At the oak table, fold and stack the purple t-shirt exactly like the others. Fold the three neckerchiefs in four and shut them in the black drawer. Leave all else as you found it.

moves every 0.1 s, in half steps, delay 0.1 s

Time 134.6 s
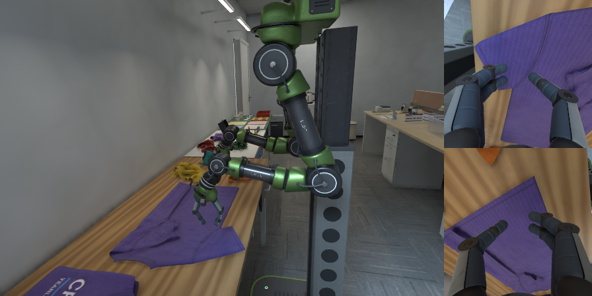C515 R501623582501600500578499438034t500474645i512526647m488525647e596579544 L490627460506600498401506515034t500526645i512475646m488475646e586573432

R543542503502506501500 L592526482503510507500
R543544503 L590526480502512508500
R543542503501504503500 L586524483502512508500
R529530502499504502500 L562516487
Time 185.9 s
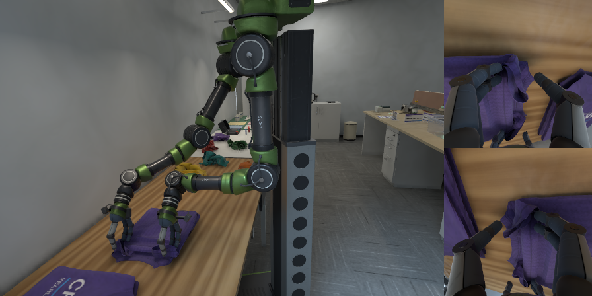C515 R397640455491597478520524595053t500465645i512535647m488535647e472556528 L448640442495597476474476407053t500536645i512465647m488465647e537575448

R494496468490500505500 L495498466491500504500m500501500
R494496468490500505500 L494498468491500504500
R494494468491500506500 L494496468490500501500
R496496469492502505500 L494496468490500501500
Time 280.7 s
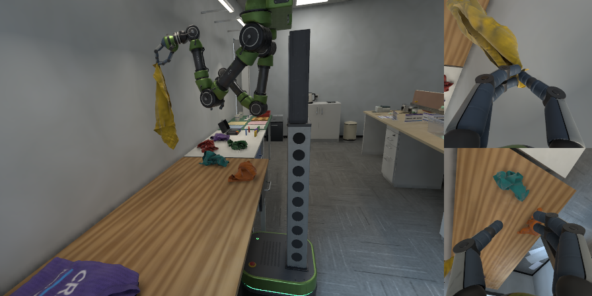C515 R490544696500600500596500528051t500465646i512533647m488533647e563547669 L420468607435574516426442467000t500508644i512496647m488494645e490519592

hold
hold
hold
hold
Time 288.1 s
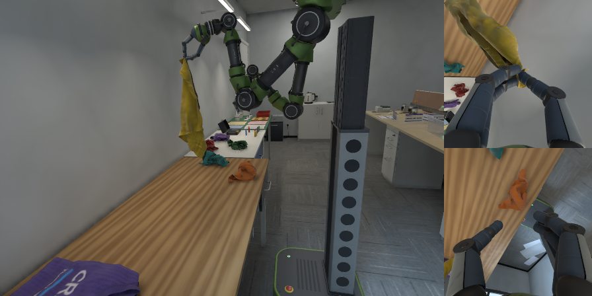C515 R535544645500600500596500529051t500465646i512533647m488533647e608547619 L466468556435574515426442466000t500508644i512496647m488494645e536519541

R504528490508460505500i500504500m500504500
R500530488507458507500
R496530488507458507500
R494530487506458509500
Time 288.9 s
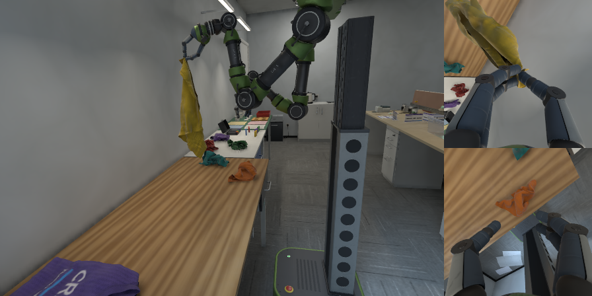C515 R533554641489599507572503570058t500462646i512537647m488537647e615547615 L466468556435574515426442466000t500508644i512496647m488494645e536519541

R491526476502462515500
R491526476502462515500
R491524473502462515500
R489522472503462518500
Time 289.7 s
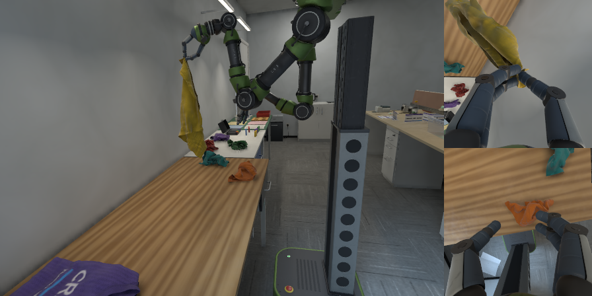C515 R528563633468595501533511594058t500462646i512537647m488537647e622547611 L466468556435574515426442466000t500508644i512496647m488494645e536519541

R492516464498468522500
R492514464497468524500
R494514464499470525500
R494510464499470525500
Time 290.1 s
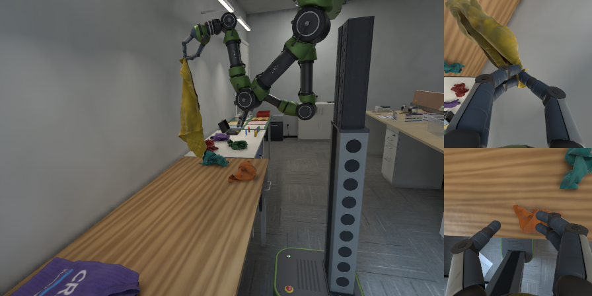C515 R526566626456589492513515598058t500462646i512537647m488537647e626547609 L466468556435574515426442466000t500508644i512496647m488494645e536519541

R495508462498472527500
R497508460495474527500
R498506461495474527500
R498504461496476528500
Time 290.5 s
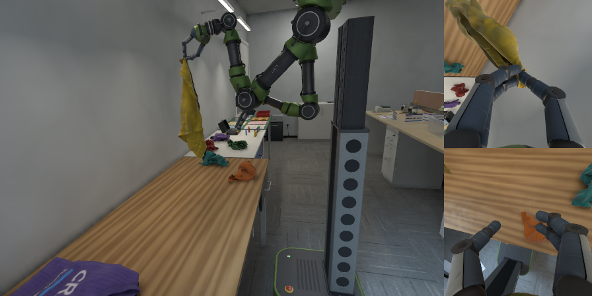C515 R525567620445581483494517598058t500462646i512537647m488537647e629547607 L466468556435574515426442466000t500508644i512496647m488494645e536519541

R501502461496476528500
R501500461495478530500
R503496462494478532500
R503496462493480531500
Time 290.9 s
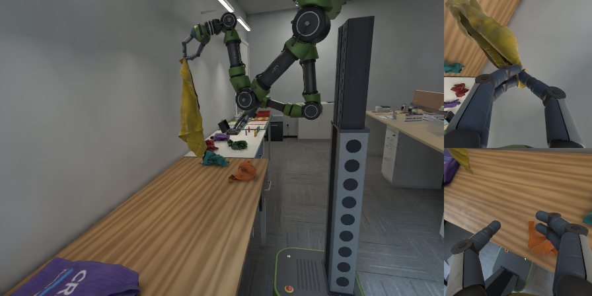C515 R524567613435570472477516596058t500462646i512537647m488537647e633546606 L466468556435574515426442466000t500508644i512496647m488494645e536519541

R504494463493482531500
R505492465494484532500
R507492466494484532500
R508490468493486534500
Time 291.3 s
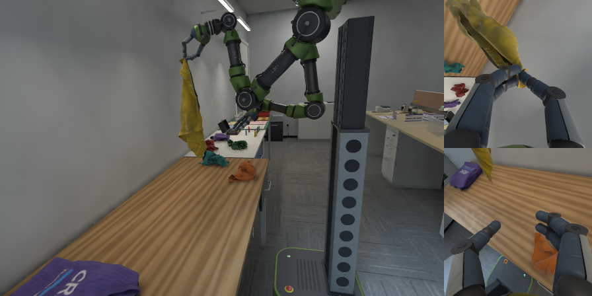C515 R524566607426556463464514592058t500462646i512537647m488537647e636545604 L466468556435574515426442466000t500508644i512496647m488494645e536519541

R510486469493486534500
R513486468493488534500
R513484471493490534500
R513484471493492534500
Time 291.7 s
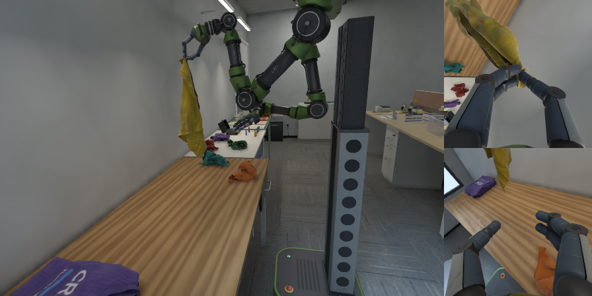C515 R526564601420539455455510589058t500462646i512537647m488537647e639545602 L466468556435574515426442466000t500508644i512496647m488494645e536519541

R514484473491492534500
R515482476491494534500
R517480480492494535500
R519482481494496532500
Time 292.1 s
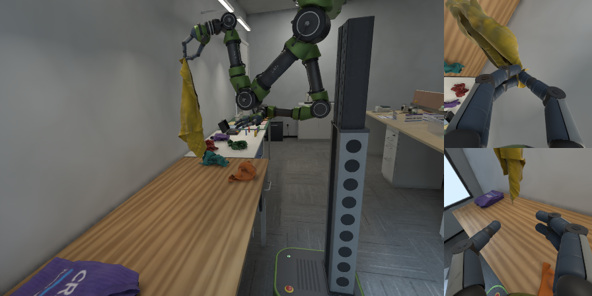C515 R527560597416521450449504586058t500462646i512537647m488537647e643544601 L466468556435574515426442466000t500508644i512496647m488494645e536519541

R515486488495498523500
R509492494
hold
hold
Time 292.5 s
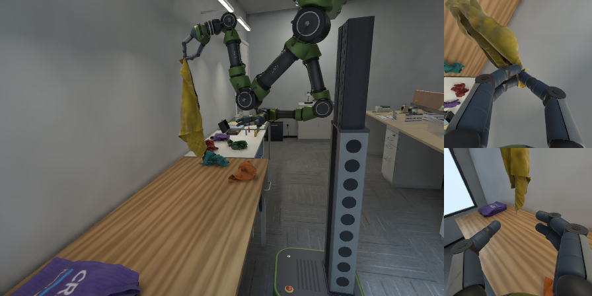C515 R529558595415509448448500586058t500462646i512537647m488537647e644543600 L466468556435574515426442466000t500508644i512496647m488494645e536519541

hold
R500496488500504500500 L503498499504494500500
R498494480500506500500 L504498498510488504500
R498492473500508500500 L504498498514484504500
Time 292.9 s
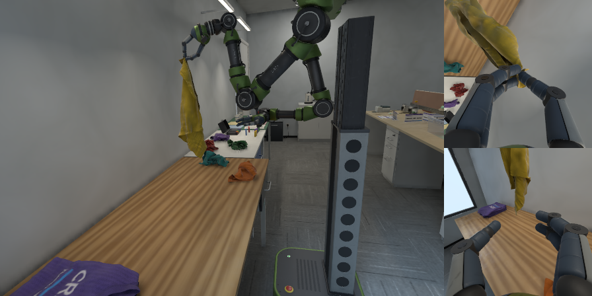C515 R529558594414509450450500586058t500462646i512537647m488537647e646543600 L466468556434574515427442463000t500508644i512496647m488494645e536519541

R498490473501510503500 L504500498514484504500
R496490472501510503500 L503500499514484504500
R495492474499510502500 L503500499514482504500
R495490474500510500500 L503498499514482504500
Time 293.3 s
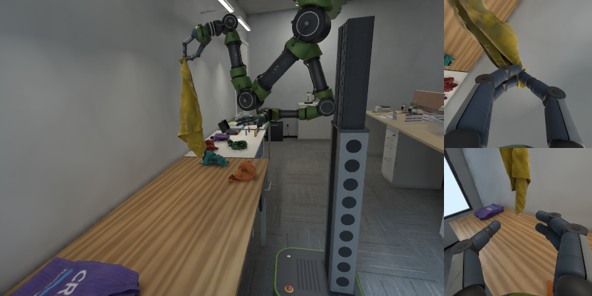C515 R528556589411508455454500589058t500462646i512537647m488537647e650541602 L466468556431571514433444451000t500508644i512496647m488494645e538520542

R495490474500510500500 L503498499514482504500
R496490472500510500500 L503498499514482504500
R498492473499510502500 L504498498514482504500
R498490473499510502500 L504498498514484504500
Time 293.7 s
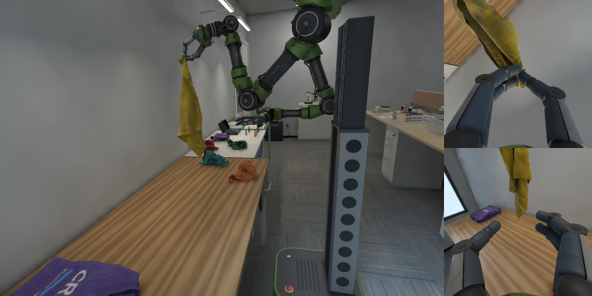C515 R527555585409508460460500592058t500462646i512537647m488537647e654540605 L466468556428568513440448440000t500508644i512496647m488494645e539520544

R498492473499508502500 L504500498514484504500
R496492472500508500500 L503500499512484503500
R495492474502510501500 L503500499512482503500
R495490474501510503500 L503498499514482504500
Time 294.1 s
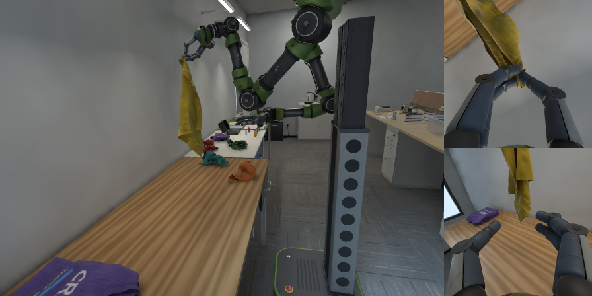C515 R526554581407507465465500594058t500462646i512537647m488537647e657539610 L466468556426566511447452430000t500508644i512496647m488494645e540521545

R496490472501510503500 L503498499514482504500
R496490472499510502500 L504498498514482504500
R496492472500510500500 L504500498514482504500
R496492472500510500500 L504500498514484504500
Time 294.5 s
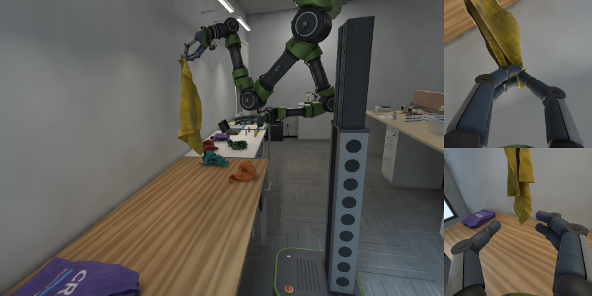C515 R524552576405506471471500596058t500462646i512537647m488537647e658539616 L466468556423563508456457421000t500508644i512496647m488494645e541520546

R496492472499508502500 L503498499514484504500
R496490472499508502500 L503498499514484504500
R495490474499510502500 L503498499514482504500
R496490472500510500500 L503500499514482504500
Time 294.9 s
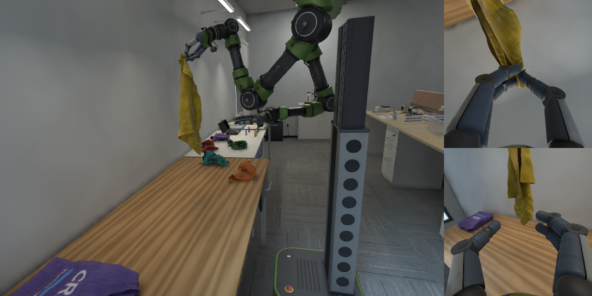C515 R523551572403506476476500597058t500462646i512537647m488537647e657539621 L466468556421561506465463414000t500508644i512496647m488495644e541520547

R497490475500510500500 L504498498512484503500
R498492480 L504498498508488503500
R500496488
L504500498502498501500
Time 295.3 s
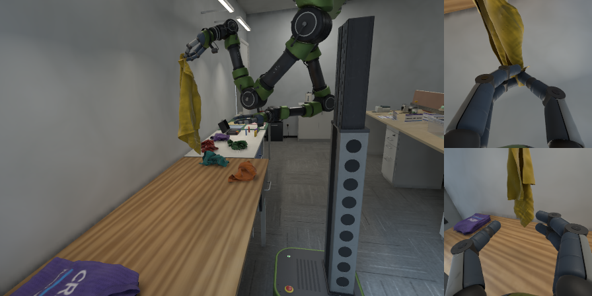C515 R522550569402506480480500598058t500462646i512537647m488537647e655539625 L466468556420559503472467410000t500508644i512496647m488495644e542520549

hold
hold
L501498498
hold
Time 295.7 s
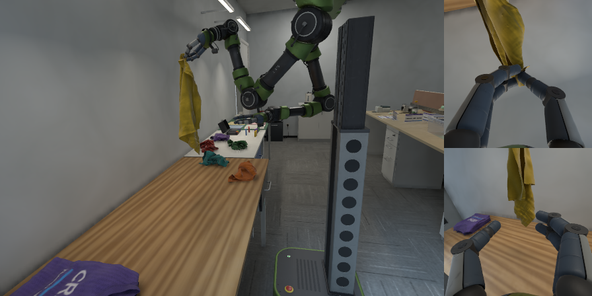C515 R522550569402506480480500598058t500462646i512537647m488537647e655539625 L466468556420559503472467410000t500508644i512496647m488495644e542520548

hold
hold
R493502512502494501500
R482504524501488503500
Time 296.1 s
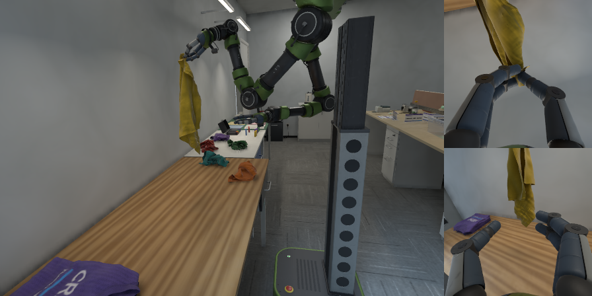C515 R522550569402506480480500598058t500462646i512537647m488537647e655540625 L466468556420559503472467410000t500508644i512496647m488495644e542520548

R475506536499482502500
R474506538500480500500
R473508540500480500500
R471508539500480500500
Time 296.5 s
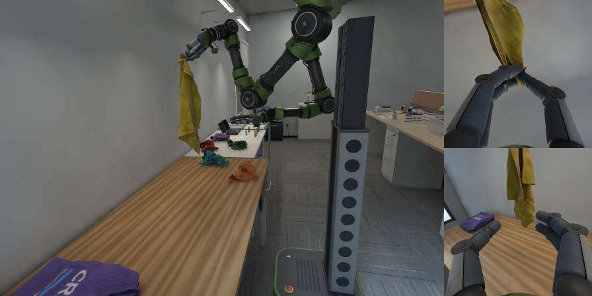C515 R518551575405505469469500595058t500462646i512537647m488537647e651542615 L466468556420559503472467410000t500508644i512496647m488495644e542520548

R471508539500480500500
R473506540500480500500
R473506540500480500500
R474506538500482500500
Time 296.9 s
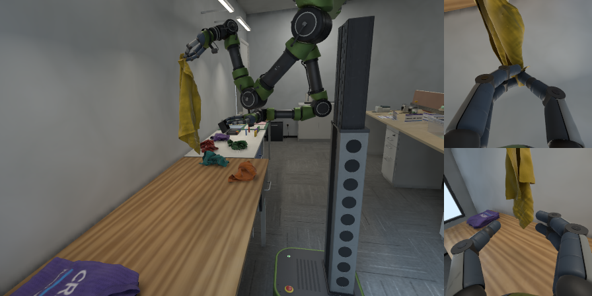C515 R513553582410505458458500591058t500462646i512537647m488537647e641545610 L466468556420559503472467410000t500508644i512496647m488495644e542520548

R481504526502488501500 L504498498
R492502514
hold
hold
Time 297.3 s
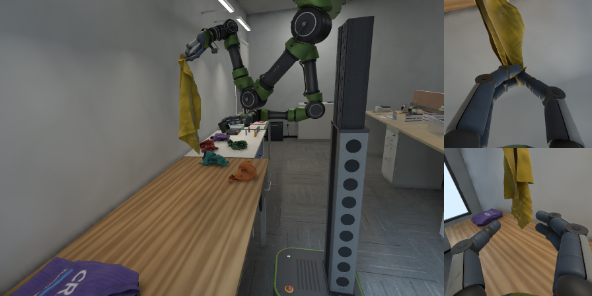C515 R510553586412505453453499588058t500462646i512537647m488537647e636546609 L466468556420559503472467410000t500508644i512496647m488495644e542520549

hold
hold
hold
hold
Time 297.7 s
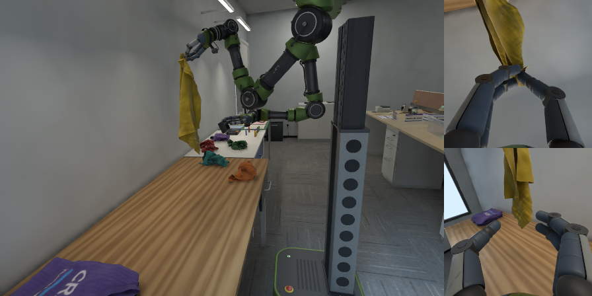C515 R510553586412505453453499588058t500462646i512537647m488537647e636546609 L466468556420559503472467410000t500508644i512496647m488495644e542520549

hold
hold
hold
hold
R482496491500492500500t500505500i500495500m500495500
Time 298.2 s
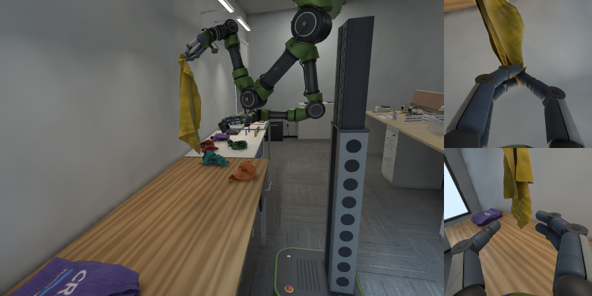C515 R510553586412505453453499588058t500462646i512537647m488537647e636546609 L466468556420559503472467410000t500508644i512496647m488495644e542520549

R462494486500484500500
R446490481500478500500t500505500i500495500m500495500
R442490480498476499500t500505500i500495500m500495500
R442490480498476499500t500502500i500499500m500499500
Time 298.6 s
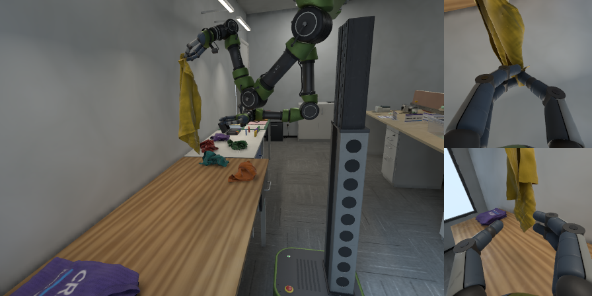C515 R503552583417505444444500583047t500467646i512532647m488532647e624547612 L466468556420559503472467410000t500508644i512496647m488495644e542520549

R443492479501476498500t500506499i500495499m500495499
R443490479501476498500t500503500i500497500m500497500
R443490479500476500500t500505499i500496499m500496499
R443490479500476500500t500500501i500501500m500501500
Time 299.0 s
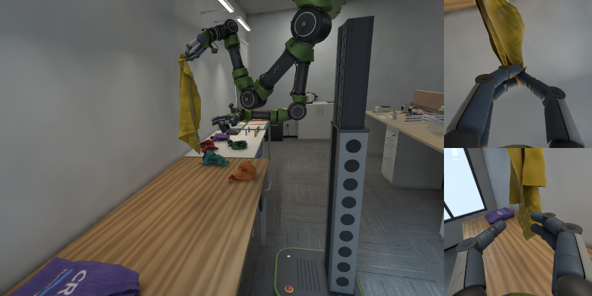C515 R493551579426505433432500574039t500472645i512528646m488528646e607547615 L466468556420559503472467410000t500508644i512496647m488495644e542520549

R444492477500478500500t500499500i500500501m500500501
R452494475
R463498472501492498500i500499500m500499500
R474500470
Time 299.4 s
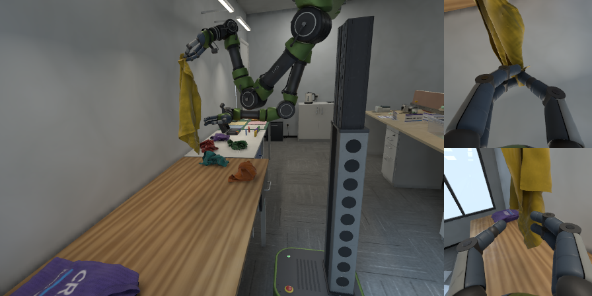C515 R484550575433505426425501567040t500471645i512528647m488528647e594544616 L465468556420559503472467410000t500508644i512496647m488495644e542520549

R477500469
R478500467
R475500468
R475500468
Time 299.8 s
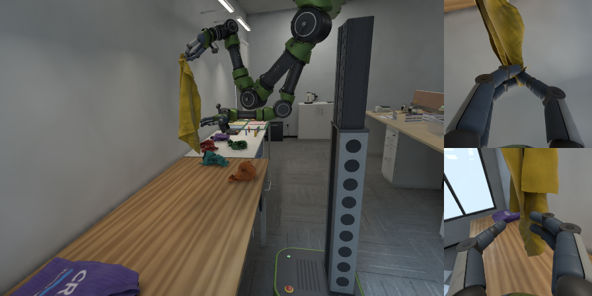C515 R479551570434505425425501566039t500471645i512527646m488527646e589542615 L466468556420559503472467410000t500508644i512496647m488495644e542520549

R475502468
R475500468
R477500469
R485498479
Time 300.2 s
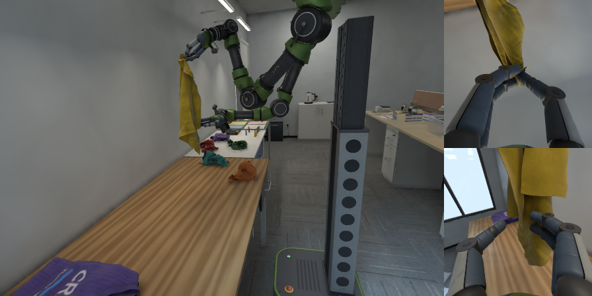C515 R475551565434506425425501566039t500471645i512527646m488527646e585541614 L466468556420559503472467410000t500508644i512496647m488495644e542520549

R493498489
hold
hold
hold
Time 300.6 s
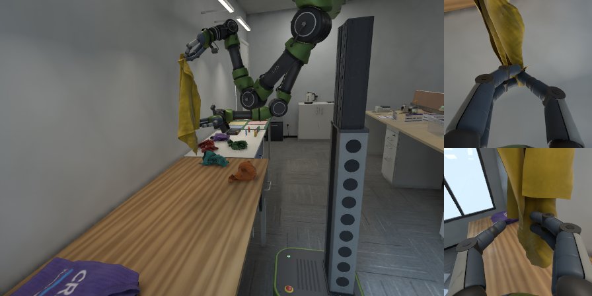C515 R473551563434506425425501566039t500471645i512527646m488527646e584540614 L466468556420559503472467410000t500508644i512496647m488495644e542520549

hold
hold
hold
hold
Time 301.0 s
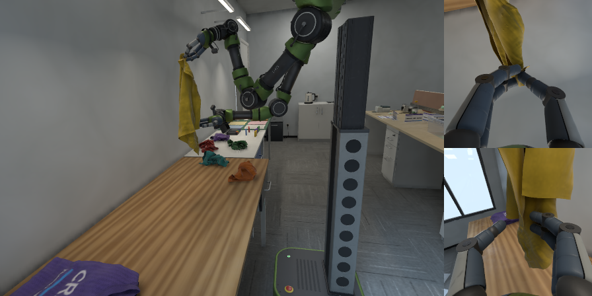C515 R473551563434506425425501566039t500471645i512527646m488527646e584540614 L466468556420559503472467410000t500508644i512496647m488495644e542520549

hold
hold
R502498497t500503500i500497500m500497500
R499500494t500505500i500495500m500495500
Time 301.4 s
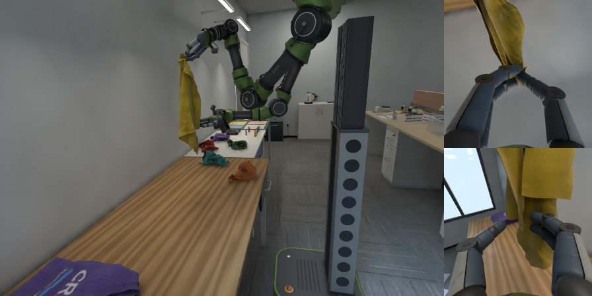C515 R473551563434506425425501566038t500472645i512527646m488527646e584540614 L466468556420559503472467410000t500508644i512496647m488495644e542520549

R497500493
R497500493t500505500i500495500m500495500
R499498494t500505500i500495500m500495500
Rt500505500i500495500m500495500
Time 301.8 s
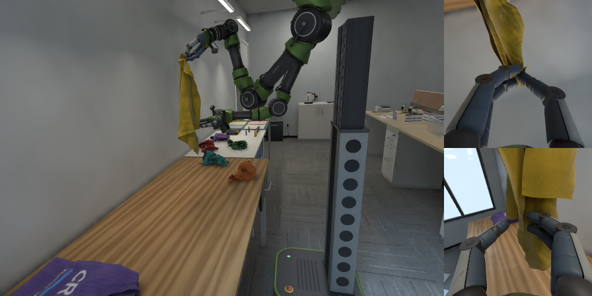C515 R472551562434506425425501566026t500478645i512521646m488521646e583540614 L466468556420559503472467410000t500508644i512496647m488495644e542520549

Rt500505500i500495500m500495500
Rt500505500i500495500m500495500
Rt500505500i500495500m500495500
Rt500505500i500495500m500495500
